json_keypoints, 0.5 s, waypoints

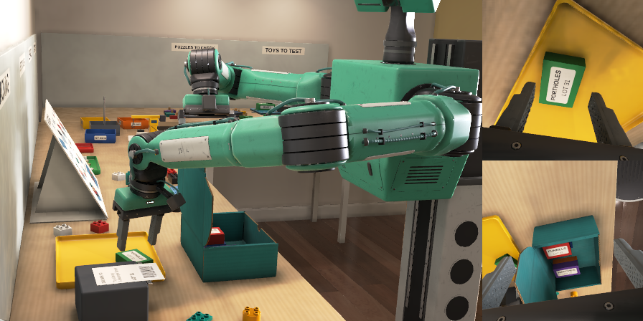R 458 -183 219, 1 36 -93, -100 3 0, 110. L 661 67 63, 10 -25 -96, 93 36 1, 60. Base. Camera 803 1258 495, -28 -94 -21, -96 28 4
{"right": {"points": [457.2, -225.8, 330.9, 523.4, -184.6, 218.9, 393.4, -181.4, 218.7]}, "left": {"points": [648.6, 96.1, 178.9, 698.0, 80.9, 63.5, 623.6, 52.2, 63.0]}, "base": [0.0, 0.0, 0.000]}

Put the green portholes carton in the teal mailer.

{"right": {"points": [457.4, -225.8, 330.7, 523.6, -184.6, 218.7, 393.6, -181.4, 218.6]}, "left": {"points": [651.2, 83.4, 137.6, 699.0, 67.2, 22.3, 628.4, 39.9, 21.7]}}
